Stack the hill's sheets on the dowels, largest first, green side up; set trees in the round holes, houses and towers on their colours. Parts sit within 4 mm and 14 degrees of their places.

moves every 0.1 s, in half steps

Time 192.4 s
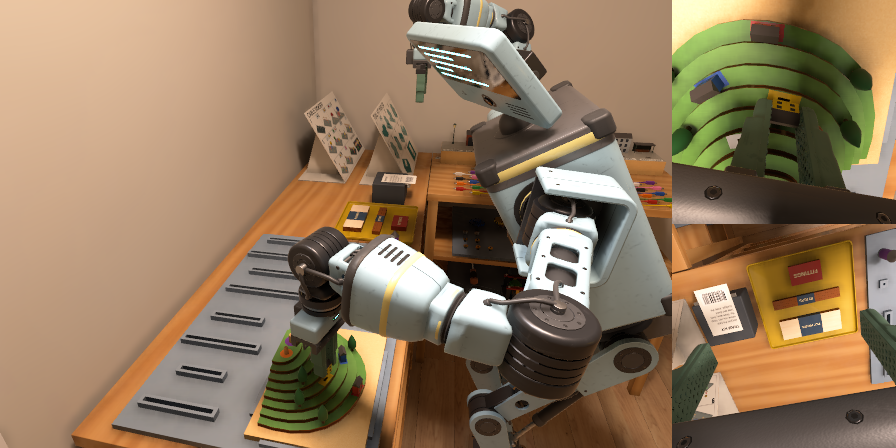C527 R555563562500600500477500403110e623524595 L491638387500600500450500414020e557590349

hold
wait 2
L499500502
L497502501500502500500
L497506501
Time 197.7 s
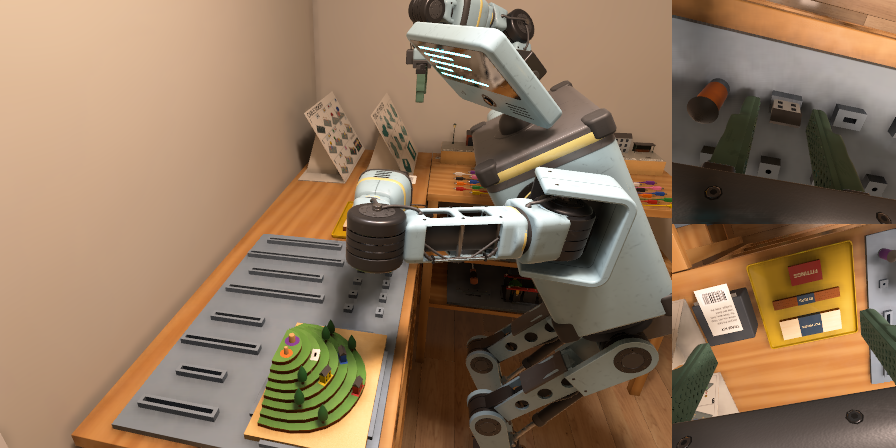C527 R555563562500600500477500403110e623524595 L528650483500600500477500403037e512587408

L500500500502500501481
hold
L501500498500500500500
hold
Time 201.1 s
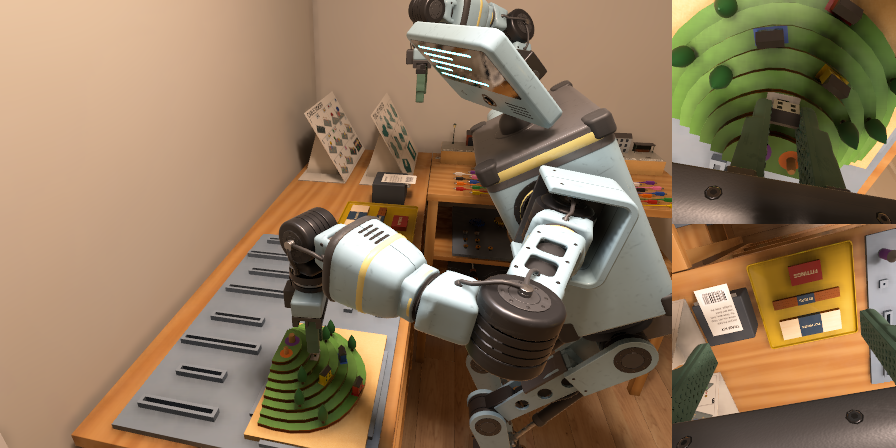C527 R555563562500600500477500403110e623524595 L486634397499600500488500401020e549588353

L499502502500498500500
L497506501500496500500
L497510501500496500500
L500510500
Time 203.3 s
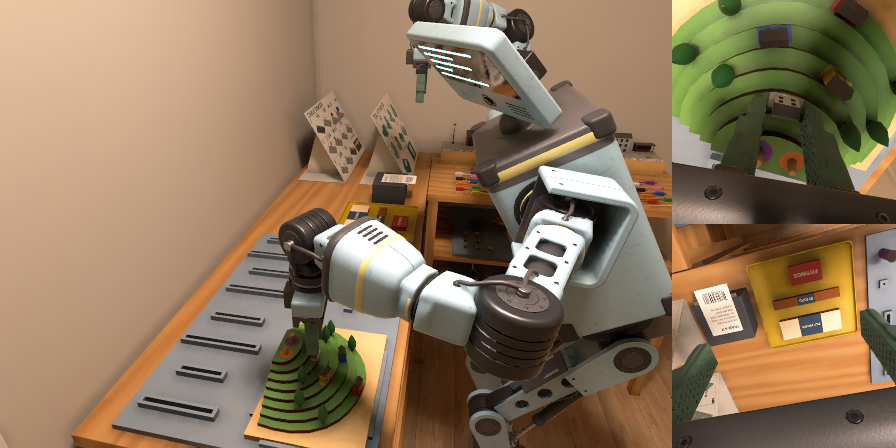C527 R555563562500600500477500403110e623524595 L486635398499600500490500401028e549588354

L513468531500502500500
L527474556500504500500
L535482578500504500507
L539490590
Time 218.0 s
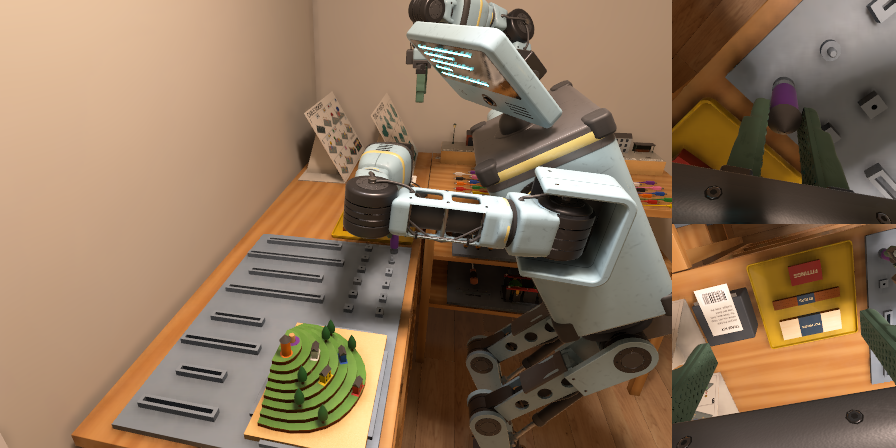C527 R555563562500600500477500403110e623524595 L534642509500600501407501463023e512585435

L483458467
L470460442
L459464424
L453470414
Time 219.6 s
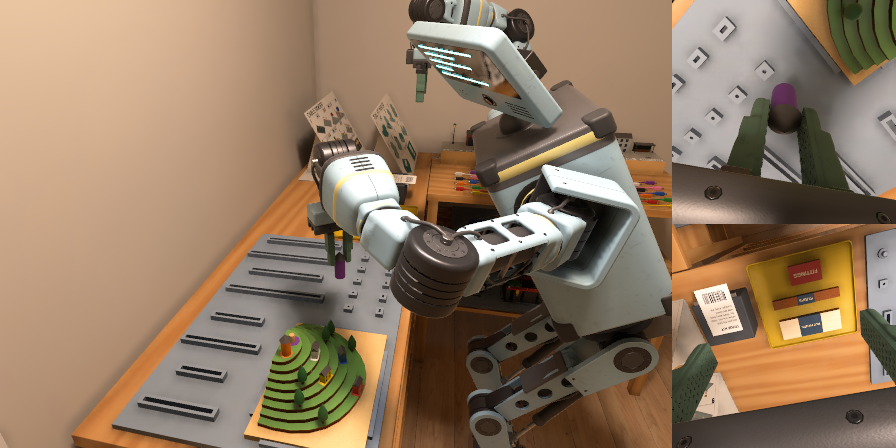C527 R555563562500600500477500403110e623524595 L496619439500600501407501463023e530580372

L450484411
L451484409
L451486409
L451490409
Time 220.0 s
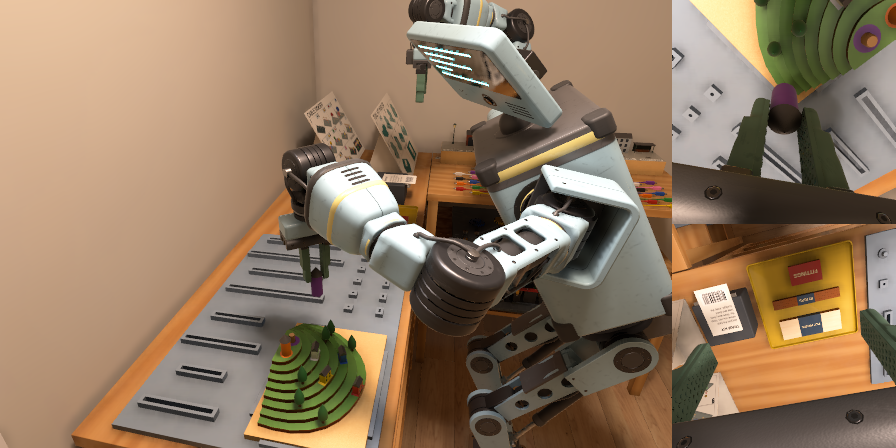C527 R555563562500600500477500403110e623524595 L486616422500600501407501463023e535582365

L455500415e515500486
L459510424e517500484
L469520444
L482526469
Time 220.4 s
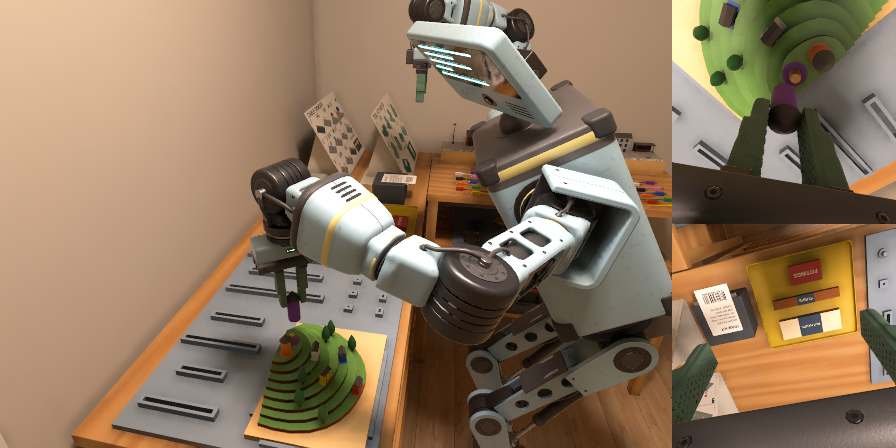C527 R555563562500600500477500403110e623524595 L477617405500600501407501463023e538583363

L493526489
L499522497
L500514500499500502500
hold
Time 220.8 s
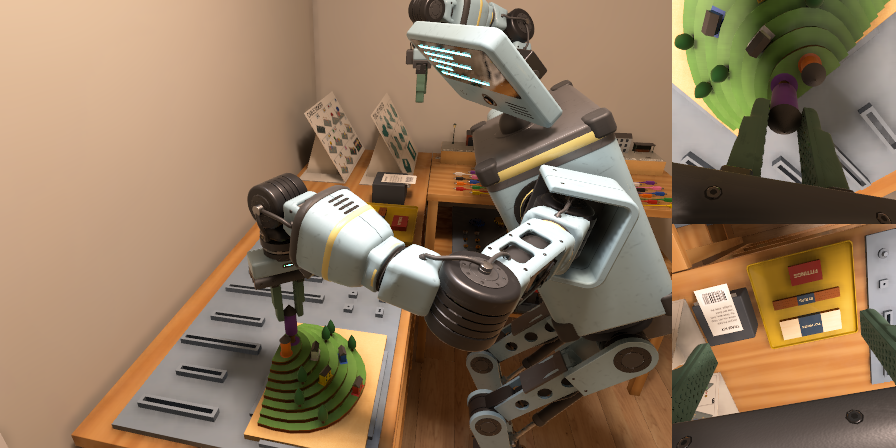C527 R555563562500600500477500403110e623524595 L475622402500600500407500463023e538584362

hold
hold
L500502500
L500506500
L500510500
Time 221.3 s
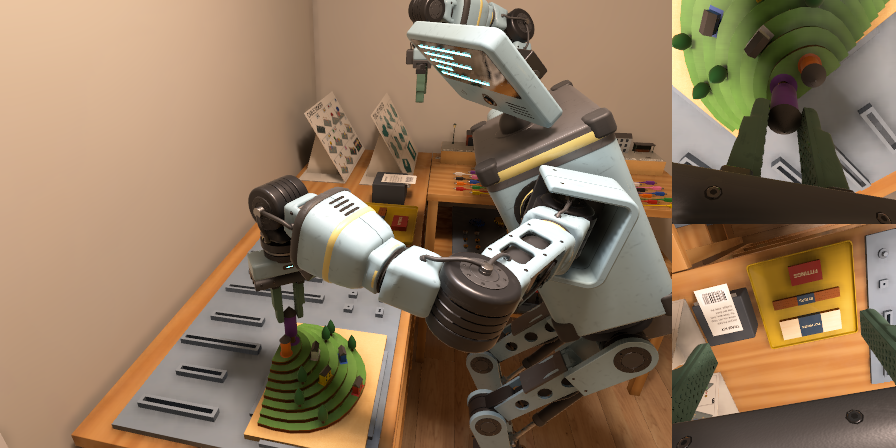C527 R555563562500600500477500403110e623524595 L475623402500600500407500463023e539585362

L500512500
L500512500
L500510500
L500510500
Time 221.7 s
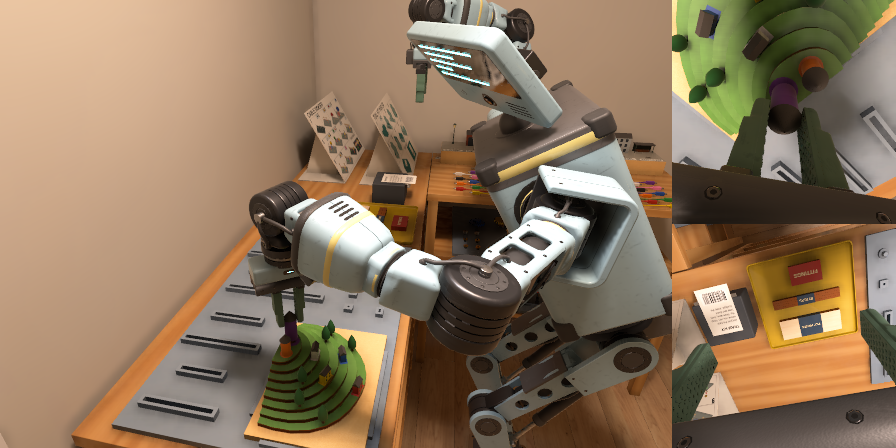C527 R555563562500600500477500403110e623524595 L475625402500600500407500463023e539585361

L500512500
L500512500
L500510500
hold
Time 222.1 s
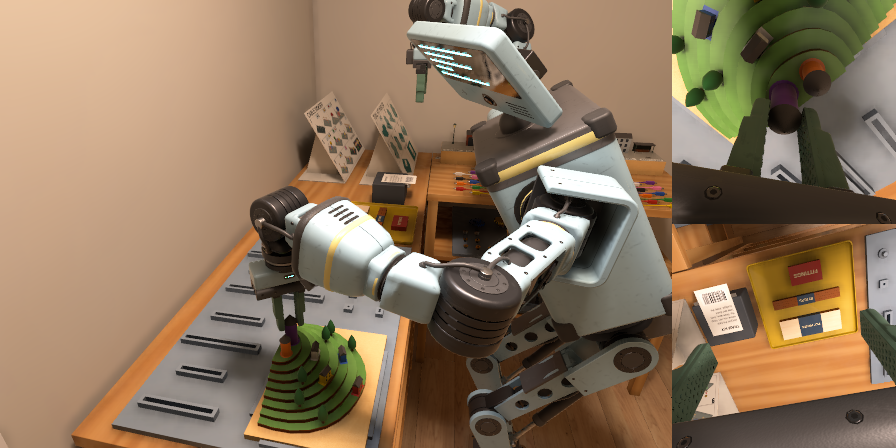C527 R555563562500600500477500403110e623524595 L475627402499600500407499463023e539586361

L500500500
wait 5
L500500500500500500508
hold
hold
hold
hold
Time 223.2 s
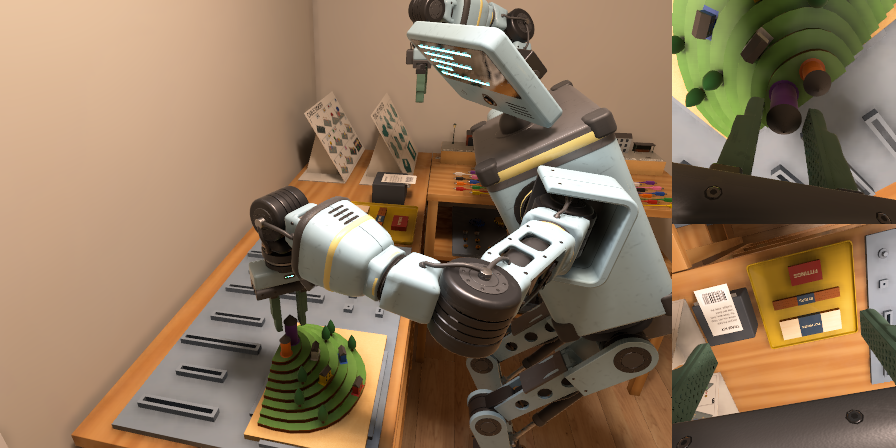C527 R555563562500600500477500403110e623524595 L475627402500600500407500463031e539586361

hold
hold
L500492500
L500478500
L504460499
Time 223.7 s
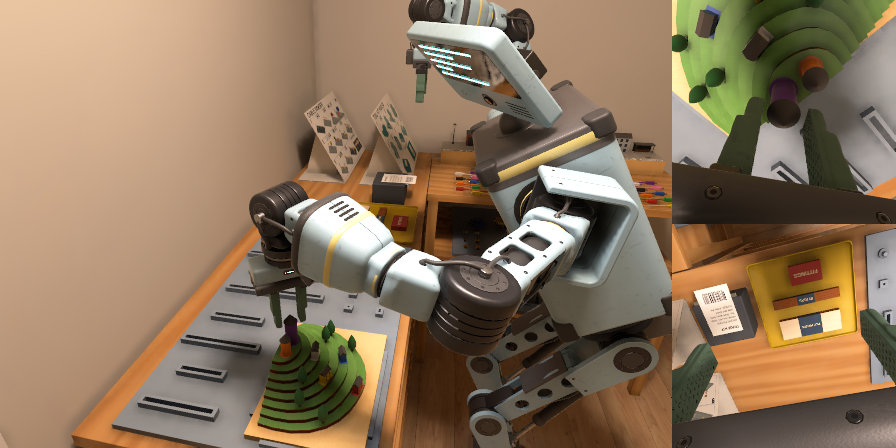C527 R555563562500600500477500403110e623524595 L475624402500600500407500463031e539586361

L509442499
L518426497
L529414494500500500540
L534412492500500500540e512468495
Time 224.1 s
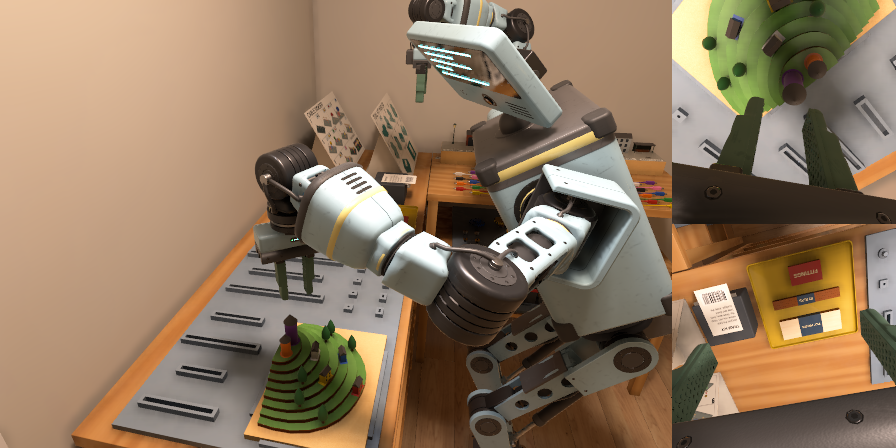C527 R555563562500600500477500403110e623524595 L480608401499600500407499463038e539582361

L534416492500500500540e511462497
L525434493501500498540e508466500
L516460497499500497540e506474502
L509480499498500499536
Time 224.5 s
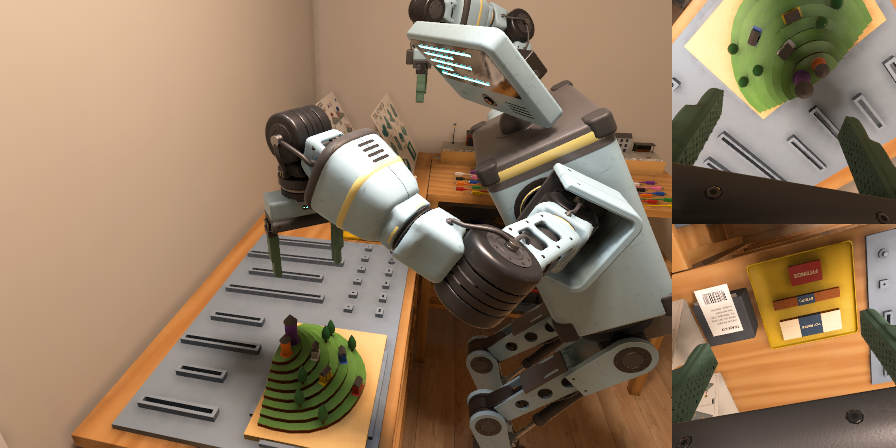C527 R555563562500600500477500403110e623524595 L485595400500600500407500463096e542575361

L502492501500500500500
hold
hold
hold
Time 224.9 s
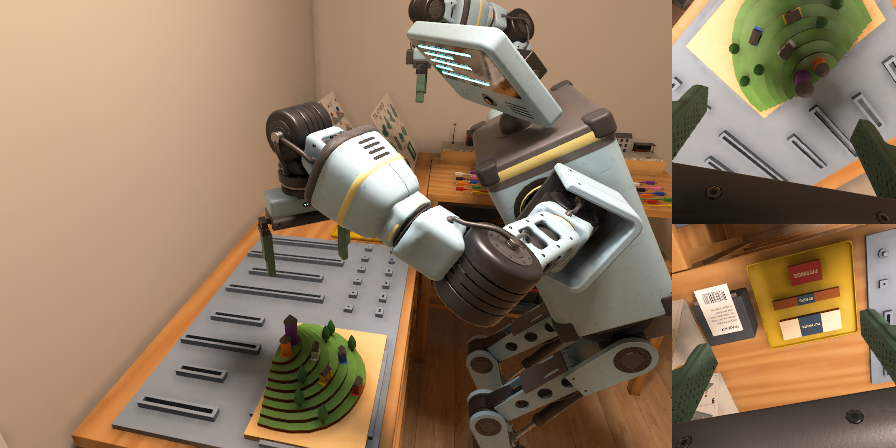C527 R555563562500600500477500403110e623524595 L485595400500600500407500463110e542574361

hold
hold
hold
hold
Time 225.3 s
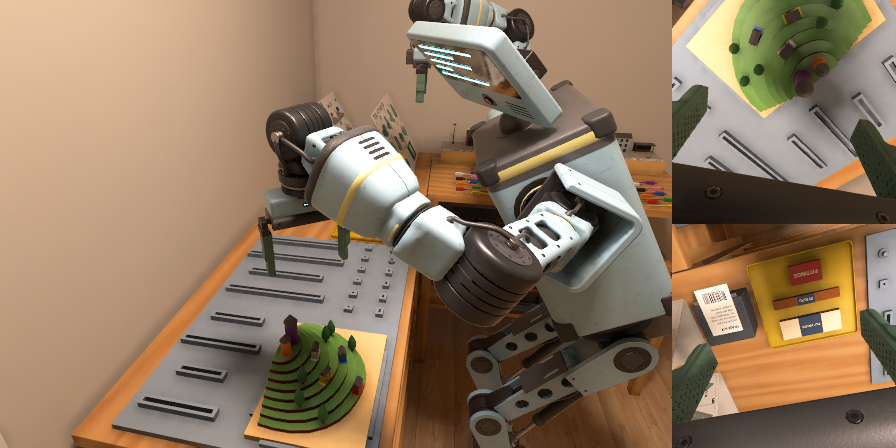C527 R555563562500600500477500403110e623524595 L485595400500600500407500463110e542574361

hold
hold
hold
hold
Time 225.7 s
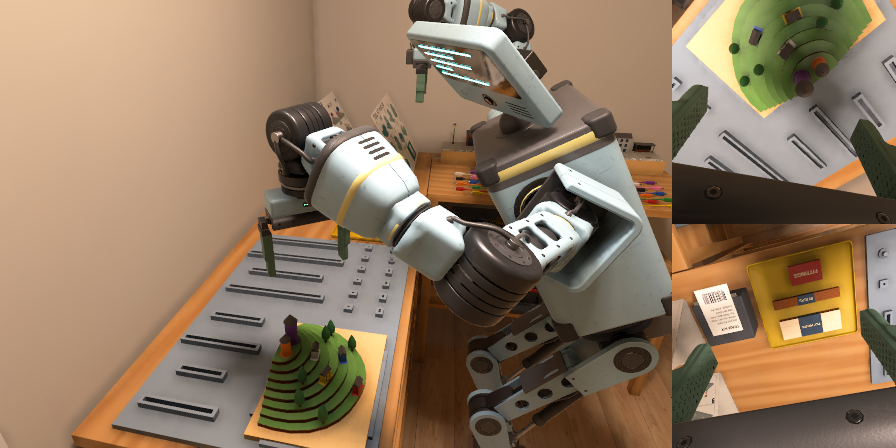C527 R555563562500600500477500403110e623524595 L485595400500600500407500463110e542574361

done
